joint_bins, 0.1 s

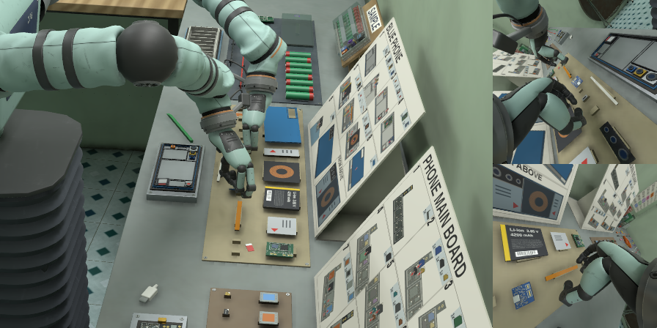R joints 109 36 -108 100 -135 104 -68, 508 -117 51, -1 1 -100, 53 -85 -1, 25, tips 13 13 90, 13 66 91, 5 36 62. L joints 88 45 -85 82 134 -56 -35, 525 43 44, -1 1 -100, 2 100 0, 3, tips 15 -28 91, 15 -51 92, 5 -37 63. Torso joints 230. Base. Camera 530 -1356 853, -1 86 -52, 100 4 5

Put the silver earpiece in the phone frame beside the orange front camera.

123 131 126 110 134 131 125 81 128 128 128 128 128 128 128 128 128 128 123 127 125 126 131 129 9 128 128 128 128 128 128 128 128 128 128 128 128 128
